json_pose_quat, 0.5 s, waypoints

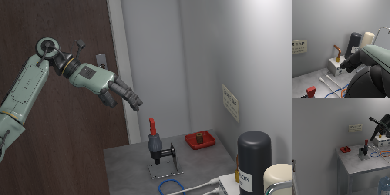R 397 137 277, 42 17 -89, 66 -73 17, 115, tips 19 -13 147, 31 123 150, 8 126 150, -13 48 80. Camera 467 -1144 821, 1 92 -39, 99 -6 -12
{"arm": {"position": [0.397, 0.137, 0.277], "rotation": [0.001, -0.900, -0.368, -0.232], "gripper": 0.115, "thumb": [0.019, -0.013, 0.147], "index": [0.031, 0.123, 0.150], "middle": [0.008, 0.126, 0.150], "ring": [-0.013, 0.048, 0.080]}}

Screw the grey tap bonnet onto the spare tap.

{"done": true}
